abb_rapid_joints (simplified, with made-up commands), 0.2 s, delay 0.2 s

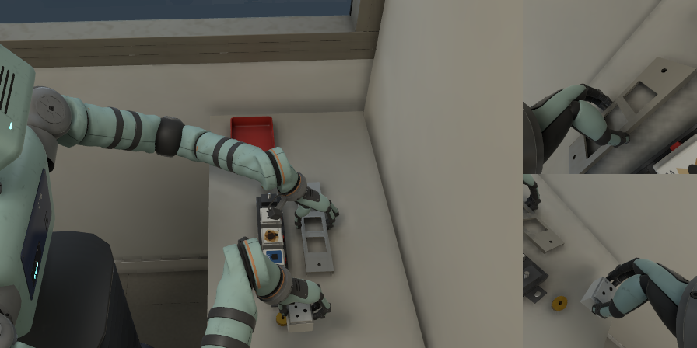R joints 75 45 -56 107 77 -107 105, 559 -96 104, 0 0 -100, 100 -2 0, 40, tips 13 11 104, 19 62 105, 2 64 105. L joints 54 33 -32 88 55 -93 68, 626 162 14, 0 0 -100, -100 2 0, 52, tips 13 -6 104, 18 -71 105, 3 -71 105. Torso joints 204. Base. Camera 445 -576 1011, 6 67 -74, 100 -8 1
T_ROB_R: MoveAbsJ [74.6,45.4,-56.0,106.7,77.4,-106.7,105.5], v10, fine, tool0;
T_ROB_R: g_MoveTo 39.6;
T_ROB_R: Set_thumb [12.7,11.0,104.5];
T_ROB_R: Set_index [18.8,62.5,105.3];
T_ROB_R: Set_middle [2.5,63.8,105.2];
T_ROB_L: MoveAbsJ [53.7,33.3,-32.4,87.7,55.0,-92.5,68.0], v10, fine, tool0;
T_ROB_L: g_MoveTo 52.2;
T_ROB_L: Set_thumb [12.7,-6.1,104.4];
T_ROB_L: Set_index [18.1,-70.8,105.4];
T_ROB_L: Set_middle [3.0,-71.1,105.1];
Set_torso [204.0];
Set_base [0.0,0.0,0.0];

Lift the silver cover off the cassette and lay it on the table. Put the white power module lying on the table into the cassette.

T_ROB_R: MoveAbsJ [74.7,45.4,-56.0,106.6,77.7,-106.9,105.4], v10, fine, tool0;
T_ROB_R: g_MoveTo 24.7;
T_ROB_R: Set_thumb [14.7,31.4,100.5];
T_ROB_R: Set_index [17.3,50.5,102.3];
T_ROB_R: Set_middle [3.5,56.9,103.3];
T_ROB_L: MoveAbsJ [53.6,33.3,-32.4,87.8,54.9,-92.6,68.1], v10, fine, tool0;
T_ROB_L: g_MoveTo 39.5;
T_ROB_L: Set_thumb [12.7,-5.0,104.5];
T_ROB_L: Set_index [18.0,-71.9,105.4];
T_ROB_L: Set_middle [3.2,-72.1,105.1];
Set_base [-0.1,0.1,0.0];
